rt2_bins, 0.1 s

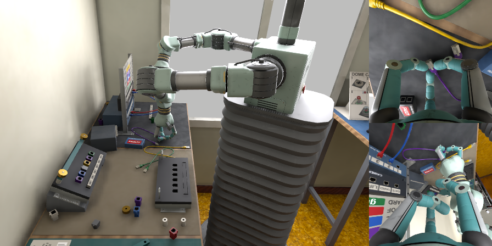R 580 15 218, -11 54 -83, -80 45 40, 30, tips 0 28 102, 18 10 147, -18 11 147. L 482 92 7, 0 0 -100, 15 99 0, 13, tips 0 16 131, 11 -7 131, -13 -8 132. Base. Camera -113 997 697, 41 -77 -48, -87 -49 5

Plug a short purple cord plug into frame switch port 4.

0 128 128 128 128 128 128 199 128 128 128 128 128 128 128 128 128 127 129 141 128 128 128 255 128 128 128 128 128 128 128 128 128 128 128 128
